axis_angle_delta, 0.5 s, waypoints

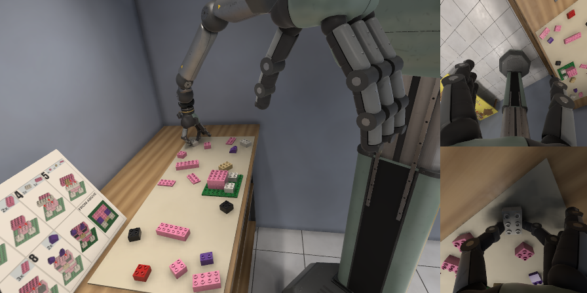R 162 -775 29, 0 0 -100, -99 -16 0, 27, tips 0 -24 145, 23 90 139, 0 21 146, -23 89 140. L 440 51 452, 0 0 -100, 0 -100 0, 126, tips 0 76 145, 23 -74 147, 0 -74 147, -23 -74 147. Base. Camera 673 204 555, -50 -73 -46, -79 60 -11

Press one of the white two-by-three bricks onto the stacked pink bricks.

right position: 0.1 0.2 1.4; rotation: -0.42 0.58 -0.70 0.4; gripper: 1.2; thumb: 0.0 0.8 -0.3; index: 0.0 -1.0 0.5; middle: 0.0 -1.2 -0.4; ring: 0.0 0.0 0.0
base: 0.0 0.0 0.0
